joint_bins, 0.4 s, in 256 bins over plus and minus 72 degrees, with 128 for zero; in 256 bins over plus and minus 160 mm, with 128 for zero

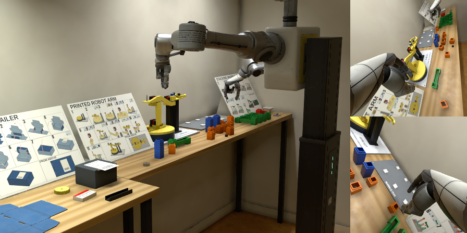R joints 14 75 -33 122 44 -50 29, 562 -403 167, 6 -11 -99, 92 38 1, 23, tips 14 23 134, 16 78 135, 7 47 80, -11 44 71. L joints 48 93 -48 131 91 -47 5, 532 314 322, 0 0 -100, -67 74 0, 20, tips 16 -32 134, 25 -68 135, 7 -69 135, -11 -44 71. Torso joints 814. Base. Camera -759 2057 604, 57 -80 -20, -82 -58 0

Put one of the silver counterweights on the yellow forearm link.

108 141 134 114 134 155 117 58 128 128 128 128 128 128 128 128 128 128 128 128 128 128 128 128 128 128 128 49 128 128 128 128 128 128 128 128 128 128 128 128 128 128 128 128
